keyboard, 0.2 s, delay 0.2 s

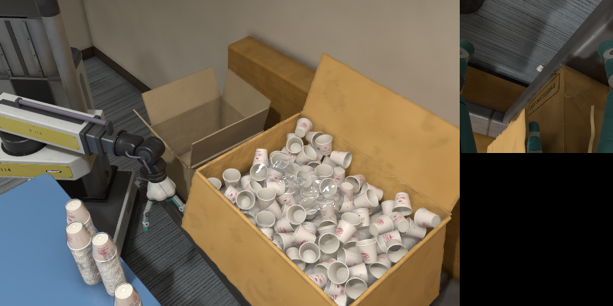R -194 1141 878, 16 95 -26, 82 2 57, 142, tips 0 -82 147, 71 41 147, -76 39 145. Camera 1289, 0 70 72, 100 -1 0

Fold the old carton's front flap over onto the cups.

> a4 r2 s8 k1 e1 middle 2 -1 1
